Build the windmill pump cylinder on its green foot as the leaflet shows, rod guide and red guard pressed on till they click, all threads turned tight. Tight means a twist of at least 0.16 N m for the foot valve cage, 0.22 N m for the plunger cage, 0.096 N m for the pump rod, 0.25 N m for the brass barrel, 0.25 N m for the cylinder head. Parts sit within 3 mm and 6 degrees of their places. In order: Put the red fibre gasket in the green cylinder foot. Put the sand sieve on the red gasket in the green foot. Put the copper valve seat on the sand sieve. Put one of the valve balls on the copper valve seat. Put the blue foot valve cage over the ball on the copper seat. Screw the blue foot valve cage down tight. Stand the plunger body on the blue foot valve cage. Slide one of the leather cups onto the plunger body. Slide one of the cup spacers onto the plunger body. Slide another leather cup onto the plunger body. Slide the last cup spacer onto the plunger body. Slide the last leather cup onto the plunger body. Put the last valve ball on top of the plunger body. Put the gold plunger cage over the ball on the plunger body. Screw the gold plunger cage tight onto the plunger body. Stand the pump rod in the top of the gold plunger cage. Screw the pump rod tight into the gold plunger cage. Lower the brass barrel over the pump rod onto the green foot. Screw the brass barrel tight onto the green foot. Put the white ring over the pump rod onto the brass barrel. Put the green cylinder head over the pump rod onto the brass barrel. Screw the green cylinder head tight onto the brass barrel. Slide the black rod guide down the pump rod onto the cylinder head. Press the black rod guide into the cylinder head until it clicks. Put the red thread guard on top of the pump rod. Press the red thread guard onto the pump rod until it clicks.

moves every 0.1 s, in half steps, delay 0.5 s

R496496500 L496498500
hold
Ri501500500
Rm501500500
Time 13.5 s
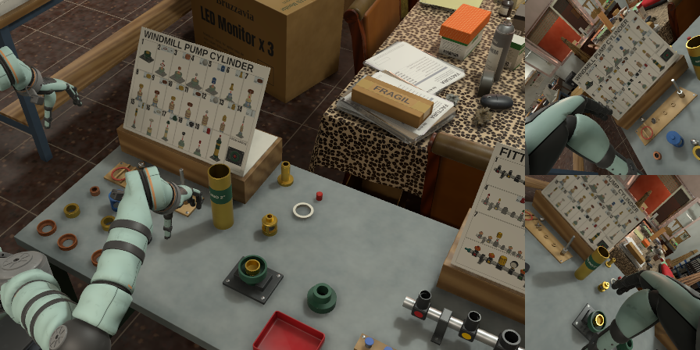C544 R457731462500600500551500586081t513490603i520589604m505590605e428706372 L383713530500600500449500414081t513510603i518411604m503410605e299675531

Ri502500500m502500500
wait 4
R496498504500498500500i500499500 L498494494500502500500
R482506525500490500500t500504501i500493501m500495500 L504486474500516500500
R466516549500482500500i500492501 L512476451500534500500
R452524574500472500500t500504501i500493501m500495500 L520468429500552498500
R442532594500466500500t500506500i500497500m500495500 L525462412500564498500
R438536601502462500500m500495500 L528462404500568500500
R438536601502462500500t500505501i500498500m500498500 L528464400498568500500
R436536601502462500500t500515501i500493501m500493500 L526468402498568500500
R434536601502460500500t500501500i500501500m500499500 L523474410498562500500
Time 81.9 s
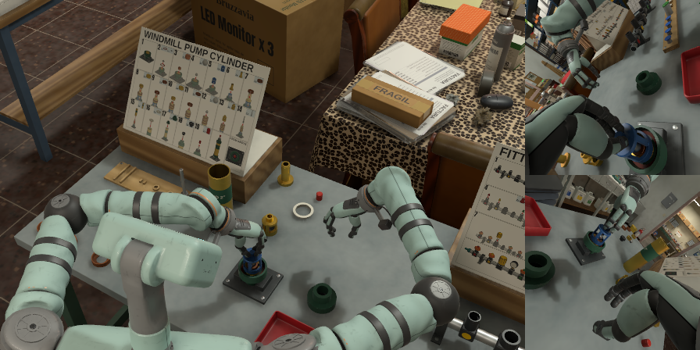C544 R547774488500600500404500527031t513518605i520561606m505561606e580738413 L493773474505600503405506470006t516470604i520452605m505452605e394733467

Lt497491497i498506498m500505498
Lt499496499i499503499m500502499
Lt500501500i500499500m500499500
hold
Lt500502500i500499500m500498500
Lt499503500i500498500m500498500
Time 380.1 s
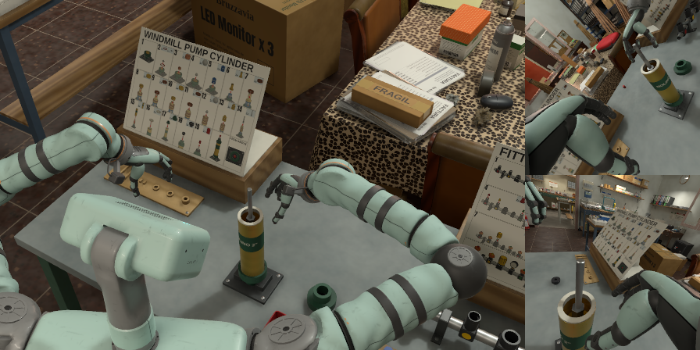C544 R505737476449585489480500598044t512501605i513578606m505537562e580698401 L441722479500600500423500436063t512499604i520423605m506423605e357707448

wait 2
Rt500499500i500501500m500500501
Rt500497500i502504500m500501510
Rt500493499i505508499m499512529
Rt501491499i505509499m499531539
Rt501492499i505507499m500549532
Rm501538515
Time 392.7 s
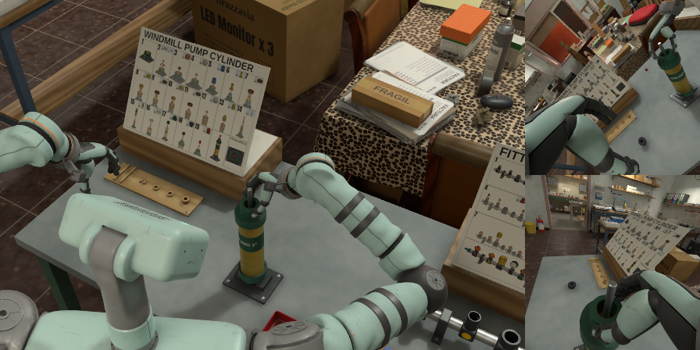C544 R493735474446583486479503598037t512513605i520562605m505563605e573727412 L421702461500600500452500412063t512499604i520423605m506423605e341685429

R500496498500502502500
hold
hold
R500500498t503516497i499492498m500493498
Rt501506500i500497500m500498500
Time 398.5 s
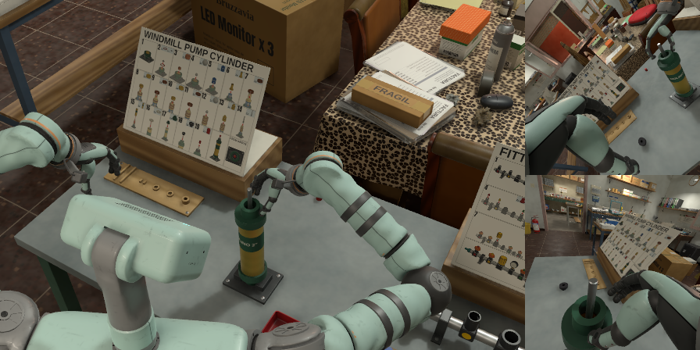C544 R497735479448584486473500596053t512505605i520571605m505570605e573726412 L421702460500600500452500412063t512499604i520423605m506423605e341684429

R529496460500490502500t501503500
R542496503500490502500t499500500
R551498514500490500500t498498500m499493500
R549498512500492498500m499491500
R511498539500492500500i499493501m499491500e473510534
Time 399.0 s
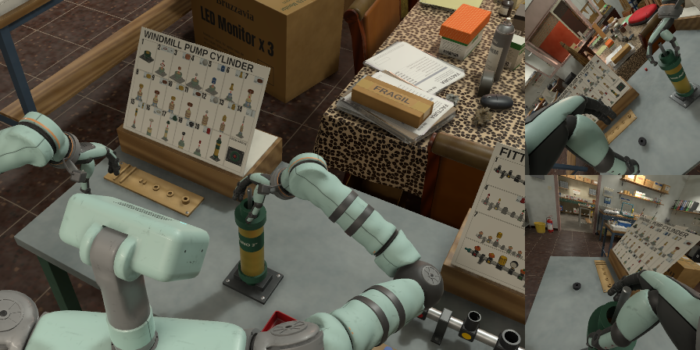C544 R490735472450585481465500594055t513506605i520573605m505572605e571727415 L421702461500600500452500412063t512499604i520423605m506423605e341685429

R467498564500490500500i499491501m500497500e442514572
R457498533500490498500i500497500m500501500
R465498489500492498500
R462498477500492500500i500501500m500502500
R461496483500492500500t504506501i500501500
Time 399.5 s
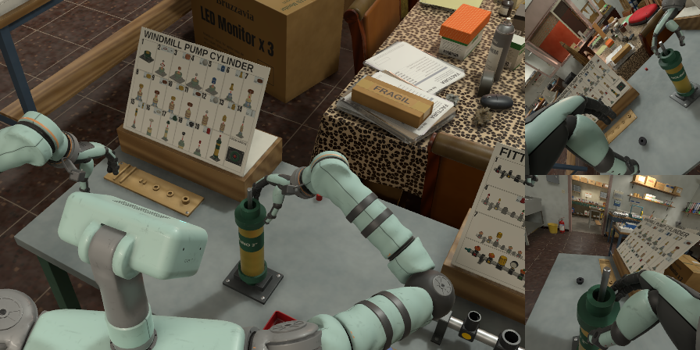C544 R499735473452584477457500590056t513506605i520577605m505572605e575727409 L421702461500600500452500412063t512499604i520423605m506423605e341685429

R493496483t506509501
R528496482t505511501
R529498486t503508500
R513498493t500501500
Rt499498500
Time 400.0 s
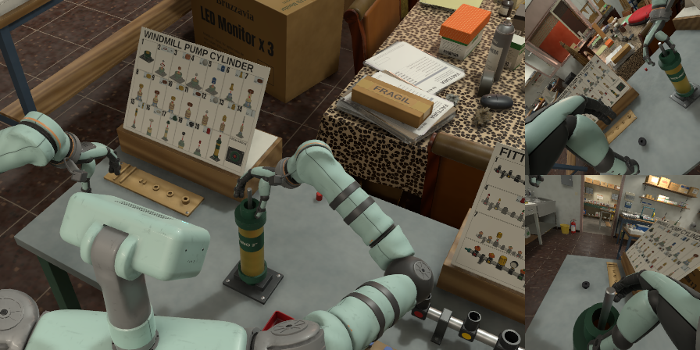C544 R490735477454584472448501585061t509499604i520572606m505572605e567728419 L421702461500600500452500412063t512499604i520423605m506423605e341684429

hold
Rt499498500
hold
hold
R498498498
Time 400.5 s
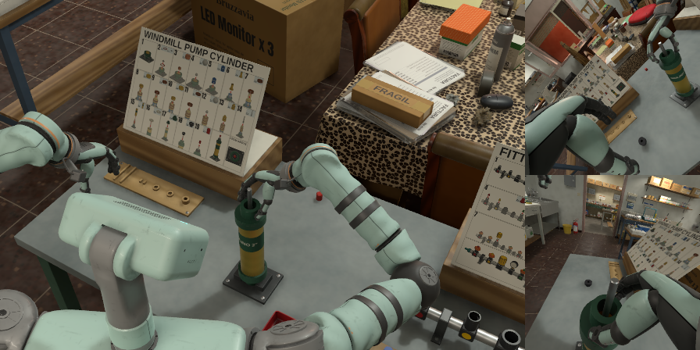C544 R494735474455584471447500585051t514509605i520572606m505572605e570728416 L421702461500600500452500412063t512499604i520423605m506423605e341684429

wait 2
R502498528
R500496550
R492496519
R483498483502500500500
R468498475t502508500
R462496479t504509501
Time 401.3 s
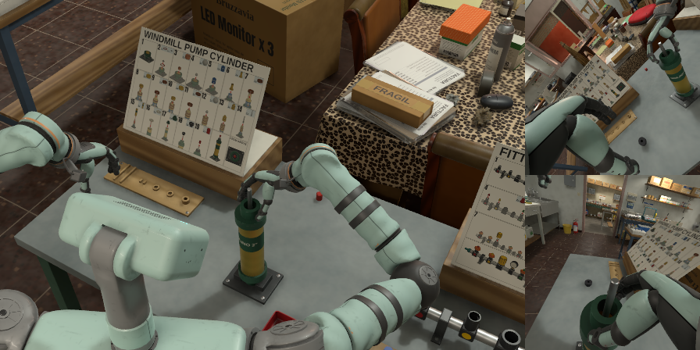C544 R494735475455584471447501585054t513506605i520572606m505572605e570728416 L421702461500600500452500412063t512499604i520423605m506423605e341684429

R487496457t505511501
R521498435t504512501e538506453
R537498465t501503500
R539496509t499498500
R549498520t499496500
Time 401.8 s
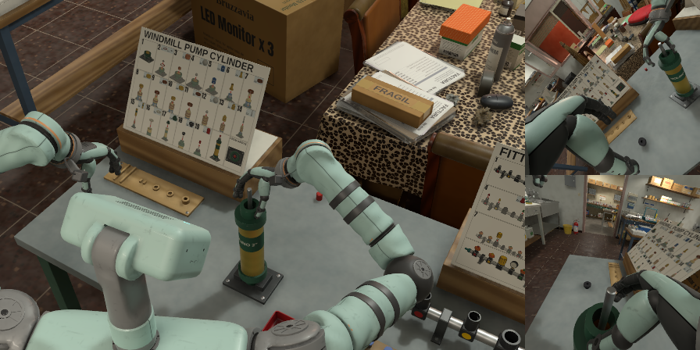C544 R491735477455584471447500585061t509499604i520572606m505572605e567728419 L422702461500600500452500412063t512499604i520423605m506423605e341684429

R549498516m499491499
R509496539i499492500m499491499
R463496557i499490500m500497499
R456498527i500497500m500501500
R465498485i500501500
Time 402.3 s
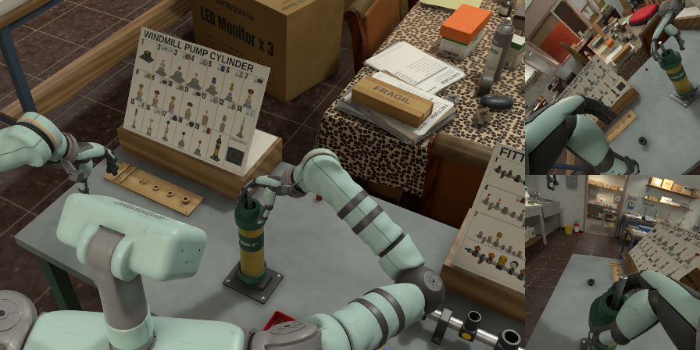C544 R495735471455584471447500585057t513508605i521577605m506579606e572729413 L420702461500600500453500412063t512499604i520423605m506423605e341685429

R464498477
R462498479t505506500
R488496455t506509500
R521496435t505511500
R539498467t501503500
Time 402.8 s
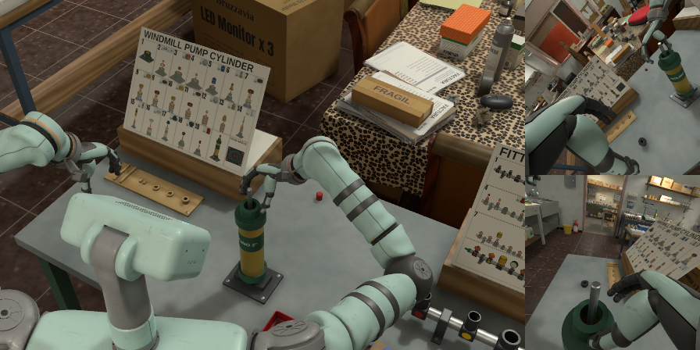C544 R494735479455584471447501585057t509502604i520571605m505572605e567728419 L421702461500600500452500412063t512499604i520423605m506423605e341684429

R540498507t499499500
R547498518e503506492
R549498518m498491499
R509498539i498493501m499491500
R463498557i499491501m500497500
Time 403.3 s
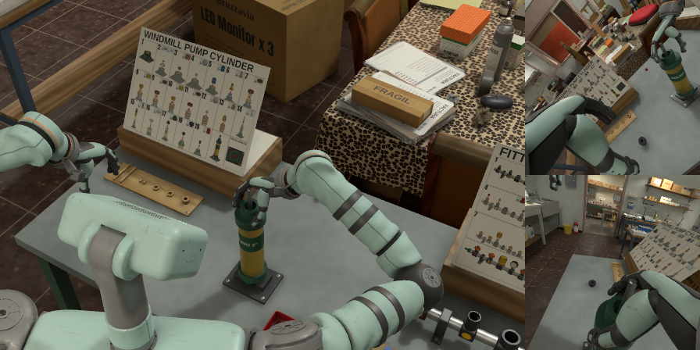C544 R491735469455585472447500585053t514507604i520573605m505573605e571728414 L421702461500600500452500412063t512499604i520423605m506423605e341685429

R456496529i500497500m500501500
R465498485
R464498475t502503501i500501500
R460498479t506504501
R485498457t506507501i500501500
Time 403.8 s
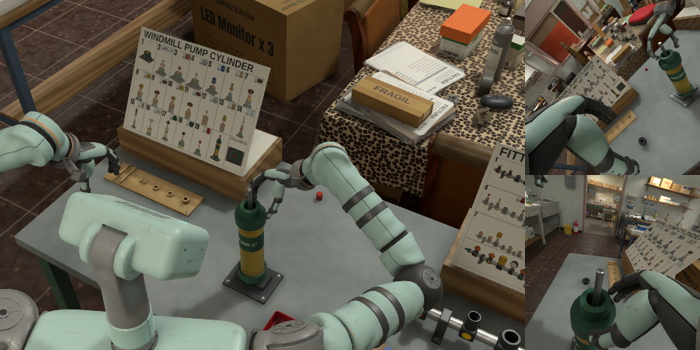C544 R497736477454584471447500585054t513506604i520573605m505571605e571728414 L421702461500600500452500412063t512499604i520423605m506423605e341684429

R519498435t505509501
R537498467t501503500
R541496509t499500500
R549498520m499494500
R549498516m499492500
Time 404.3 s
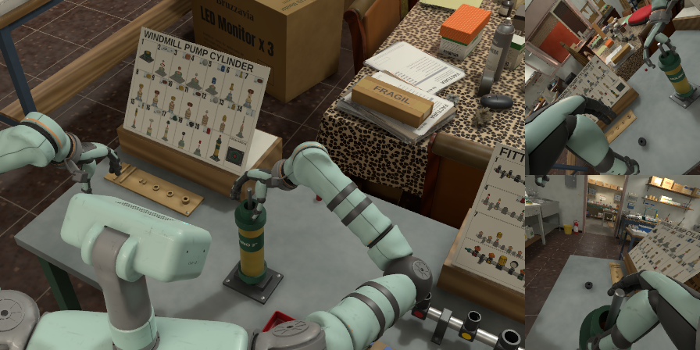C544 R489736475455584471447500585058t512502604i520572605m505572605e567728419 L421702460500600500452500412063t512499604i520423605m506423605e341684429

R509498539t499499500i498492501m500492500
R463496559i498490501m500496500e449510562
R454498526i499497500m501500500
R465498483m500502500
R464496475i501502500
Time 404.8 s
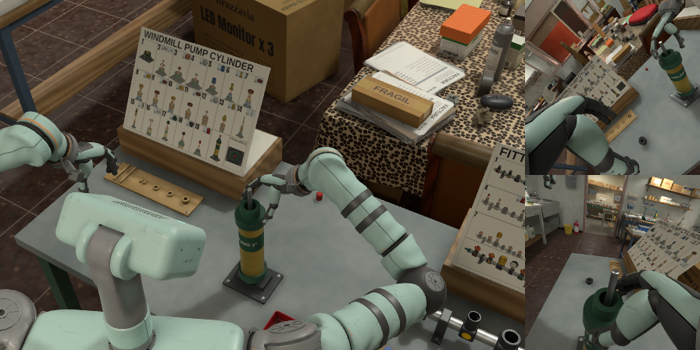C544 R498736472455584471447500585059t513507605i522580605m505576605e573728412 L420702461500600500453500412063t512499604i520423605m506423605e341684429

R462496479t506506501
R489496457t507509501
R521498435t505510501
R537498467t501503500
R539498509t499499500
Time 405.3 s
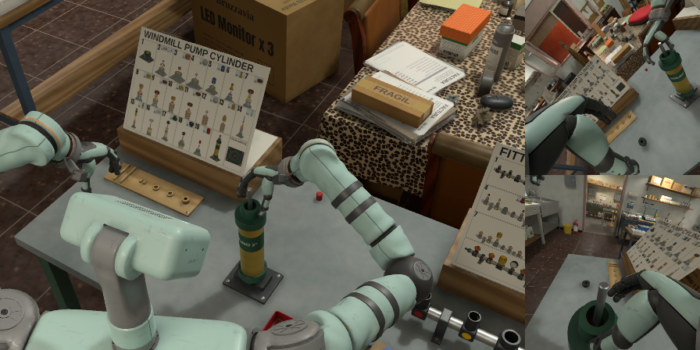C544 R492736478455584471447501585059t508500604i519571605m506572605e568729419 L421702461500600500452500412063t512499604i520423605m506423605e341684429

R547498520m499493500
R547498518i499498500m499491500
R509498539i498493500m499491499
R465496557i498491500m500496499
R456498527i499497500m500501500
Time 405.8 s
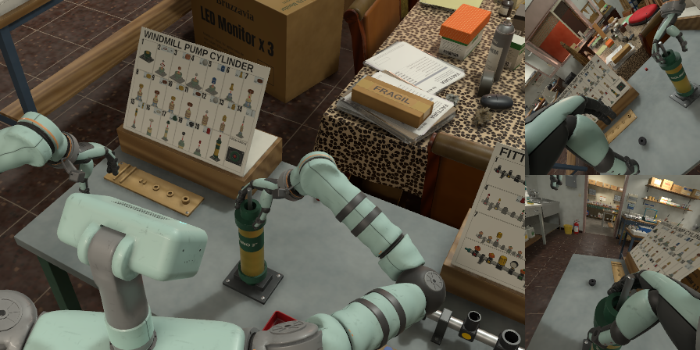C544 R493736469455584472447500585056t514508605i521574605m506579606e572728413 L420702461500600500453500412063t512499604i520423605m506423605e341685429

R465498485
R464498475i500501500
R461496483t506506501m500501500e487512511
R493496483t507509501
R528498482t506511501
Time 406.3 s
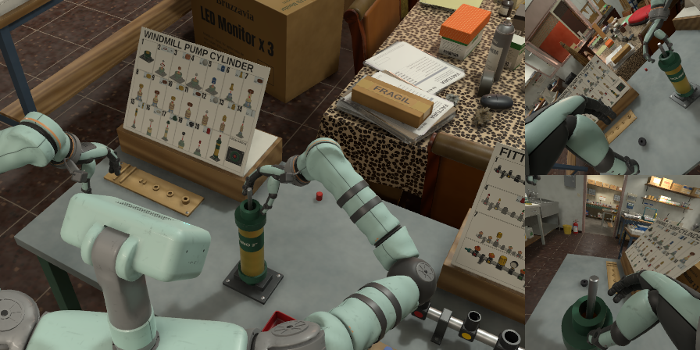C544 R495736480454584471447500585054t512504605i520572605m505570605e568728418 L422702461500600500452500412063t512499604i520423605m506423605e341684429

R529498486t503508500
Rt500501500
Rt498498500
hold
Rt498503500i500496500m500497500
